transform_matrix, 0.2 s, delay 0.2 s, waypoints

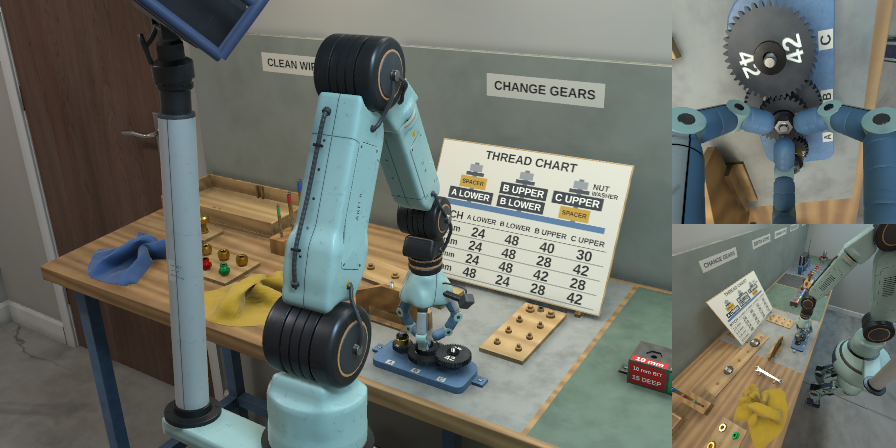R 317 26 55, 0 0 -100, -78 63 0, 18, tips 0 -17 132, 15 9 132, -15 9 132. Base. Camera -774 -639 863, 72 56 -40, 59 -80 -7
matrix: -0.630 -0.776 -0.002 0.317 -0.776 0.630 0.000 0.026 0.001 0.001 -1.000 0.055; gripper: 0.018; thumb: 0.000 -0.017 0.132; index: 0.015 0.009 0.132; middle: -0.015 0.009 0.132
base: 0.000 0.000 0.000

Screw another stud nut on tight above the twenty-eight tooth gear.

matrix: -0.633 -0.774 -0.001 0.317 -0.774 0.633 0.000 0.026 0.001 0.001 -1.000 0.055; gripper: 0.008; thumb: 0.000 -0.011 0.132; index: 0.009 0.005 0.132; middle: -0.009 0.006 0.132
base: -0.001 0.000 0.000
